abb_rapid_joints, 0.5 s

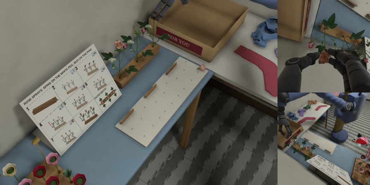R joints 43 129 -59 70 -57 33 5, 219 -1186 264, 42 -28 -86, 60 80 4, 22, tips 0 -23 176, 15 21 178, -15 22 178. Torso joints 473. Base. Camera 730 -60 1183, -22 -58 -78, -94 35 0
MoveAbsJ [42.8,129.5,-58.7,70.3,-56.6,33.3,4.9], vmax, fine, tool0;
g_MoveTo 21.6;
Set_thumb [0.0,-22.9,176.3];
Set_index [15.2,20.6,177.8];
Set_middle [-15.2,21.7,177.8];
Set_torso [472.9];
Set_base [0.0,0.0,0.0];

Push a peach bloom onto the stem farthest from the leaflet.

MoveAbsJ [41.1,129.7,-58.1,70.9,-56.8,32.1,4.8], vmax, fine, tool0;
g_MoveTo 6.6;
Set_thumb [0.0,-18.9,175.3];
Set_index [15.2,17.3,176.8];
Set_middle [-15.2,18.1,176.9];
Set_base [-0.1,0.0,-0.1];
